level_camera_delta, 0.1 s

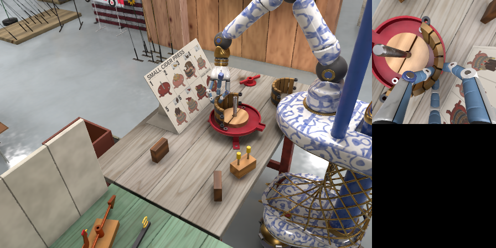R 82 783 1138, -11 92 -39, -83 13 54, 22, tips 0 -7 147, 21 13 147, -20 15 147. Base. Camera 914, -5 62 78, 100 8 0

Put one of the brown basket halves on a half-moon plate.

R500500500500500500517t500489498i510506500m490506500 B500500500
